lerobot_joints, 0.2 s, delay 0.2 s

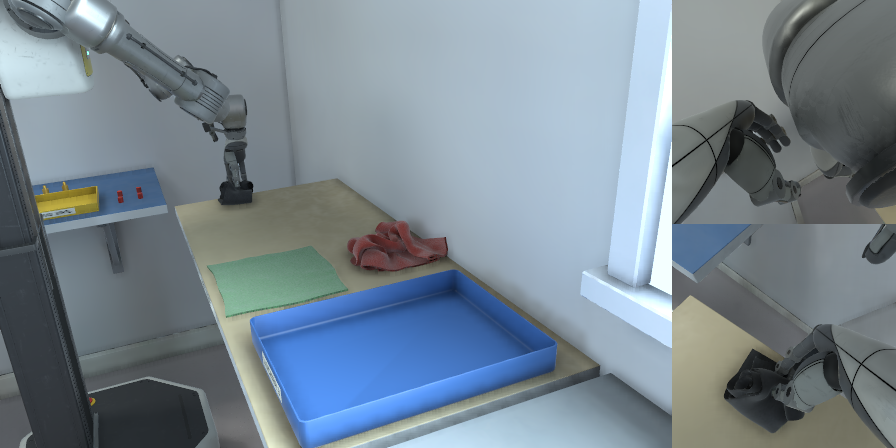R joints 55 -10 -81 60 53 -71 -5, 472 204 45, -2 -49 -87, 3 87 -49, 3, tips 17 42 134, 27 61 136, 6 63 135, -12 56 132. L joints 30 76 -76 132 6 -59 90, 477 305 178, 0 0 -100, -100 2 0, 50, tips 13 -17 134, 25 -84 135, 6 -84 136, -11 -84 131. Torso joints 925. Base. Camera 153 -1498 571, 32 87 -37, 93 -37 -6
{"right_j1.pos": 54.8, "right_j2.pos": -10.0, "right_j3.pos": -80.7, "right_j4.pos": 60.5, "right_j5.pos": 53.0, "right_j6.pos": -70.5, "right_j7.pos": -5.2, "right_grip.pos": 3, "right_thumb_x.pos": 17.1, "right_thumb_y.pos": 42.0, "right_thumb_z.pos": 134.3, "right_index_x.pos": 26.9, "right_index_y.pos": 60.6, "right_index_z.pos": 136.2, "right_middle_x.pos": 6.5, "right_middle_y.pos": 62.8, "right_middle_z.pos": 134.7, "right_ring_x.pos": -11.6, "right_ring_y.pos": 55.5, "right_ring_z.pos": 131.5, "left_j1.pos": 29.6, "left_j2.pos": 75.5, "left_j3.pos": -76.1, "left_j4.pos": 131.8, "left_j5.pos": 5.7, "left_j6.pos": -59.1, "left_j7.pos": 90.5, "left_grip.pos": 48, "left_thumb_x.pos": 13.1, "left_thumb_y.pos": -17.5, "left_thumb_z.pos": 134.4, "left_index_x.pos": 24.7, "left_index_y.pos": -83.9, "left_index_z.pos": 135.5, "left_middle_x.pos": 6.4, "left_middle_y.pos": -83.7, "left_middle_z.pos": 135.5, "left_ring_x.pos": -11.4, "left_ring_y.pos": -84.1, "left_ring_z.pos": 131.2, "t1.pos": 925.0, "forward.pos": 0.0, "left.pos": 0.0, "turn_left.pos": 0.0}

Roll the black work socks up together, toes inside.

{"right_j1.pos": 55.7, "right_j2.pos": -9.7, "right_j3.pos": -81.9, "right_j4.pos": 60.8, "right_j5.pos": 54.2, "right_j6.pos": -69.7, "right_j7.pos": -4.5, "right_grip.pos": 78, "right_thumb_x.pos": 9.6, "right_thumb_y.pos": -4.1, "right_thumb_z.pos": 134.4, "right_index_x.pos": 26.9, "right_index_y.pos": 104.1, "right_index_z.pos": 137.2, "right_middle_x.pos": 6.5, "right_middle_y.pos": 103.6, "right_middle_z.pos": 137.3, "right_ring_x.pos": -11.7, "right_ring_y.pos": 107.2, "right_ring_z.pos": 133.1, "left_j1.pos": 29.6, "left_j2.pos": 75.6, "left_j3.pos": -76.1, "left_j4.pos": 131.9, "left_j5.pos": 5.7, "left_j6.pos": -59.2, "left_j7.pos": 90.5, "left_grip.pos": 48, "left_thumb_x.pos": 13.1, "left_thumb_y.pos": -16.8, "left_thumb_z.pos": 134.3, "left_index_x.pos": 24.6, "left_index_y.pos": -84.9, "left_index_z.pos": 135.2, "left_middle_x.pos": 6.4, "left_middle_y.pos": -83.6, "left_middle_z.pos": 135.5, "left_ring_x.pos": -11.3, "left_ring_y.pos": -83.5, "left_ring_z.pos": 131.6, "t1.pos": 924.5, "forward.pos": 0.2, "left.pos": 0.1, "turn_left.pos": 0.0}
